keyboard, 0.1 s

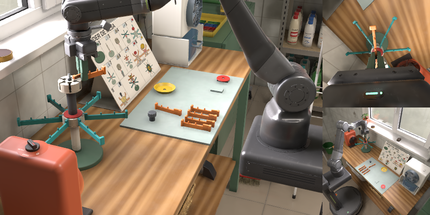R -234 583 1243, -1 100 0, 63 1 -78, 5. Base. Camera 859, 0 49 87, 100 -1 0

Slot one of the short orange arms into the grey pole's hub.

> f2 x5
